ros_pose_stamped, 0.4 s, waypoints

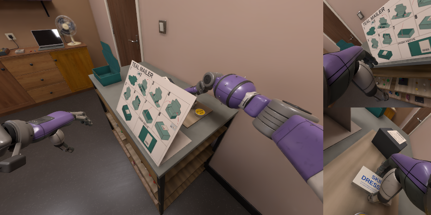R 680 -311 867, 0 0 -100, 91 41 0, 50, tips 15 14 124, 21 78 125, 4 78 125, -13 78 121. L 478 183 984, 23 -13 -97, -83 49 -26, 79, tips 15 0 124, 21 -94 125, 4 -94 125, -12 -95 122. Base. Head -14 40. Camera 173 -21 1311, 74 -19 -64, -25 -97 0
right_pose: {position: {x: 0.6802, y: -0.3113, z: 0.8669}, orientation: {x: -0.545, y: -0.839, z: 0.001, w: 0.002}}
right_gripper: {position: 0.0498}
right_thumb: {thumb_x: 0.0154, thumb_y: 0.0136, thumb_z: 0.1243}
right_index: {index_x: 0.0209, index_y: 0.0783, index_z: 0.1252}
right_middle: {middle_x: 0.0038, middle_y: 0.0783, middle_z: 0.1248}
right_ring: {ring_x: -0.0127, ring_y: 0.0783, ring_z: 0.1213}
left_pose: {position: {x: 0.4781, y: 0.1835, z: 0.9838}, orientation: {x: -0.492, y: 0.861, z: -0.115, w: 0.066}}
left_gripper: {position: 0.0790}
left_thumb: {thumb_x: 0.0147, thumb_y: 0.0000, thumb_z: 0.1244}
left_index: {index_x: 0.0207, index_y: -0.0938, index_z: 0.1253}
left_middle: {middle_x: 0.0040, middle_y: -0.0940, middle_z: 0.1252}
left_ring: {ring_x: -0.0124, ring_y: -0.0947, ring_z: 0.1217}
base: {forward: 0.0000, left: 0.0000, turn_left: 0.000}
head: {pan: -0.250, tilt: 0.698}

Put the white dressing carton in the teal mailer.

right_pose: {position: {x: 0.6779, y: -0.3086, z: 0.9435}, orientation: {x: -0.547, y: -0.837, z: -0.002, w: -0.001}}
right_gripper: {position: 0.0348}
right_thumb: {thumb_x: 0.0161, thumb_y: 0.0270, thumb_z: 0.1225}
right_index: {index_x: 0.0208, index_y: 0.0708, index_z: 0.1243}
right_middle: {middle_x: 0.0038, middle_y: 0.0738, middle_z: 0.1240}
right_ring: {ring_x: -0.0127, ring_y: 0.0767, ring_z: 0.1210}
left_pose: {position: {x: 0.4781, y: 0.1835, z: 0.9839}, orientation: {x: -0.492, y: 0.861, z: -0.115, w: 0.066}}
left_thumb: {thumb_x: 0.0148, thumb_y: -0.0001, thumb_z: 0.1244}
left_index: {index_x: 0.0206, index_y: -0.0932, index_z: 0.1252}
left_middle: {middle_x: 0.0040, middle_y: -0.0942, middle_z: 0.1252}
left_ring: {ring_x: -0.0123, ring_y: -0.0948, ring_z: 0.1217}
